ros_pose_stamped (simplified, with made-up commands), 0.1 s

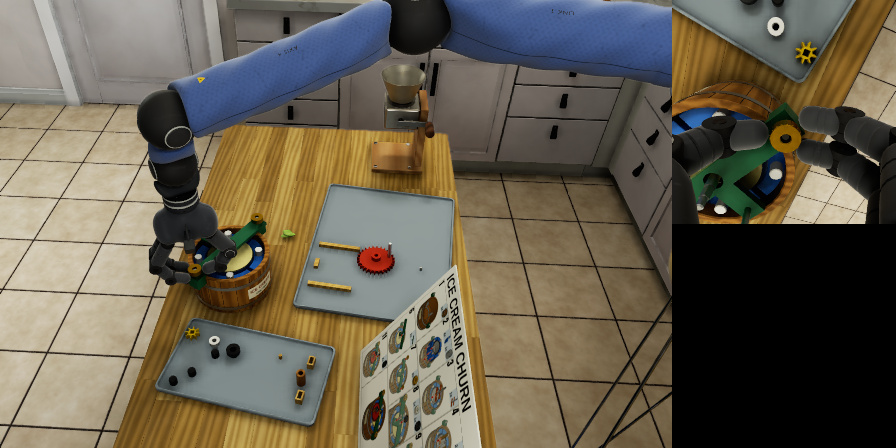R 991 -77 112, 0 1 -100, 91 42 1, 23, tips 0 -24 157, 15 21 160, -15 22 159. Base. Camera 581 627 947, 14 -73 -67, -98 -20 1
pose: {position: {x: 0.9915, y: -0.0768, z: 0.1124}, orientation: {x: -0.538, y: -0.843, z: -0.005, w: 0.001}}
gripper: {position: 0.0230}
thumb: {thumb_x: 0.0000, thumb_y: -0.0242, thumb_z: 0.1575}
index: {index_x: 0.0152, index_y: 0.0209, index_z: 0.1597}
middle: {middle_x: -0.0152, middle_y: 0.0217, middle_z: 0.1594}
base: {forward: 0.0000, left: 0.0000, turn_left: 0.000}

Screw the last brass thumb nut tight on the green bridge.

pose: {position: {x: 0.9925, y: -0.0784, z: 0.1138}, orientation: {x: -0.330, y: -0.944, z: -0.004, w: -0.002}}
gripper: {position: 0.0251}
thumb: {thumb_x: 0.0000, thumb_y: -0.0249, thumb_z: 0.1575}
index: {index_x: 0.0152, index_y: 0.0229, index_z: 0.1597}
middle: {middle_x: -0.0152, middle_y: 0.0230, middle_z: 0.1594}
